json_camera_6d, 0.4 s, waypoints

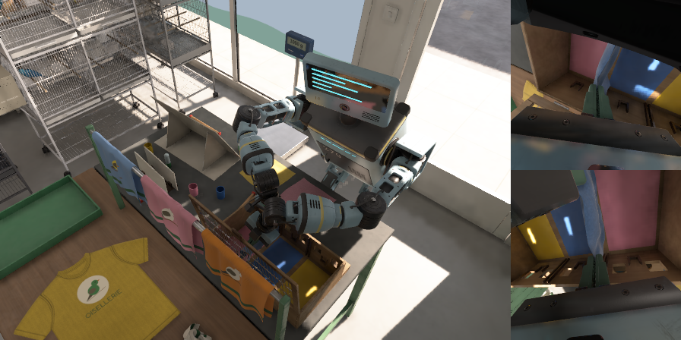R 66 199 1361, 14 79 60, -70 -35 62, 3. L -12 256 1302, -36 60 72, 69 69 -23, 2. Base. Camera 1242, 0 -70 -72
{"right": {"position": [0.066, 0.199, 1.361], "rotation": [-0.699, 0.507, -0.505, -0.703, -0.353, 0.618], "gripper": 0.003}, "left": {"position": [-0.012, 0.256, 1.302], "rotation": [0.634, -0.409, 0.656, 0.686, 0.689, -0.234], "gripper": 0.002}, "base": [0.000, 0.000, 0.000]}

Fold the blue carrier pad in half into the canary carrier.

{"right": {"position": [0.066, 0.202, 1.367], "rotation": [-0.699, 0.508, -0.504, -0.703, -0.353, 0.618], "gripper": 0.005}, "left": {"position": [-0.012, 0.260, 1.306], "rotation": [0.634, -0.409, 0.656, 0.686, 0.689, -0.233], "gripper": 0.000}, "base": [0.000, 0.000, 0.000]}
